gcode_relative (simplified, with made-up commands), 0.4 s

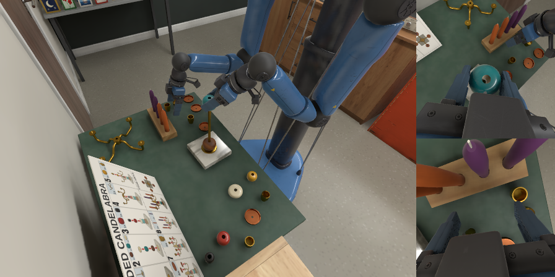R 475 -261 823, 25 -5 -97, -17 -98 0, 94. L 439 -3 1023, 43 -52 -74, -77 -64 0, 51. Base. Camera 738 485 1519, -33 -54 -77, -86 52 0

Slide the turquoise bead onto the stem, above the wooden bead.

T2 G91 G1 X0.3 Y0.0 Z-58.8 A0.0 B0.0 C0.0 S43.1
